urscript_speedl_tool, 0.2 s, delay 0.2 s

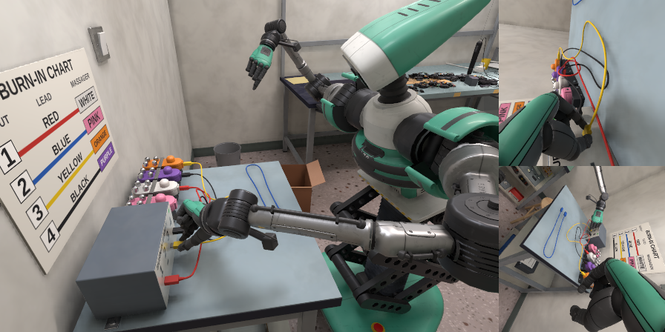R 12 247 1040, -42 90 4, -11 -1 -99, 11, tips 15 28 124, 15 66 126, 7 43 74, -10 40 66, -21 39 59. L -165 437 443, -69 72 -6, 10 1 -99, 1, tips 16 -36 124, 17 -61 126, 7 -45 64, -10 -43 57, -22 -42 52. Base. Camera 489, -2 49 87, 100 4 0

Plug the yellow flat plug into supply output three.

speedl(in_tool([0.000, 0.000, 0.000, 0.00, 0.00, 0.00]), a=5) # right
rq_move(227) # right
set_thumb([0.000, 0.000, 0.000]) # right
set_index([0.000, 0.000, 0.000]) # right
set_middle([0.000, 0.000, 0.000]) # right
set_ring([0.000, 0.000, 0.000]) # right
set_little([0.000, 0.000, 0.000]) # right
speedl(in_tool([-0.005, 0.003, 0.006, 0.00, 0.00, 0.00]), a=5) # left
rq_move(255) # left
set_thumb([0.000, 0.000, 0.000]) # left
set_index([0.000, 0.000, 0.000]) # left
set_middle([0.000, 0.000, 0.000]) # left
set_ring([0.000, 0.000, 0.000]) # left
set_little([0.000, 0.000, 0.000]) # left
set_base([0.000, 0.000, 0.00])
